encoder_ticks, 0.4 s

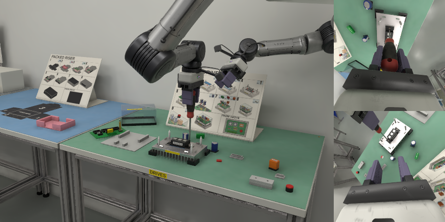R joints 36 32 -68 95 -99 50 -34, 428 -25 1107, -6 72 -69, 96 -14 -23, 42. L joints 24 32 -57 106 37 -92 83, 389 151 1067, 1 0 -100, -46 89 0, 33. Torso joints 690. Base. Camera -542 782 1349, 83 -48 -28, -49 -87 1
2460,2410,1271,3133,917,2617,1659,42,2321,2412,1401,3255,2468,1001,2994,33,690,0,0,2048

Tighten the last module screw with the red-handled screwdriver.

2459,2410,1271,3134,917,2617,1659,42,2333,2413,1376,3241,2470,1019,2919,20,690,0,0,2048
